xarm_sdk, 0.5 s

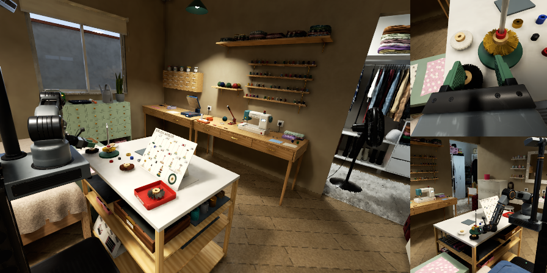R 357 459 874, 93 -4 -37, -5 -100 0, 60. Base. Camera -70 -1037 1428, 72 62 -31, 67 -74 8
arm.set_servo_cartesian([357.0, 459.0, 874.5, -179.4, -68.2, -3.3])
arm.set_gripper_position(541)
base.move(0.0, 0.0, 0.0)

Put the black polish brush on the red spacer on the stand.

arm.set_servo_cartesian([337.6, 507.6, 860.5, -179.7, -69.0, -1.8])
